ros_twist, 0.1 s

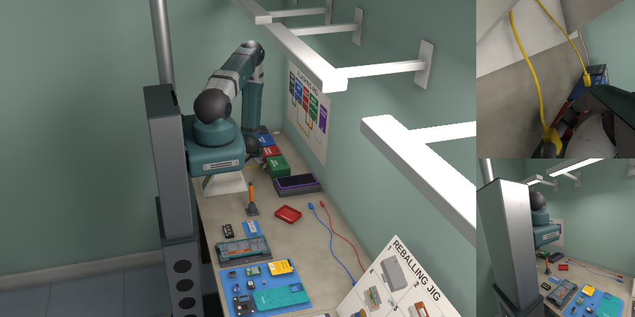R 331 358 26, 53 -4 -85, -3 100 -7, 4, tips 21 32 106, 19 58 108, 7 46 62. Base. Camera -140 -1260 1095, 18 83 -52, 97 -23 -3

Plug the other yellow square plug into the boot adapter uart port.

twist: {linear: {x: 0.011, y: -0.002, z: -0.002}, angular: {x: 0.05, y: 0.02, z: -0.02}}
gripper: {position: 0.000}
thumb: {thumb_x: 0.000, thumb_y: 0.000, thumb_z: 0.000}
index: {index_x: 0.000, index_y: 0.000, index_z: 0.000}
middle: {middle_x: 0.000, middle_y: 0.000, middle_z: 0.000}
cmd_vel: {linear: {x: 0.000, y: 0.000}, angular: {z: 0.00}}
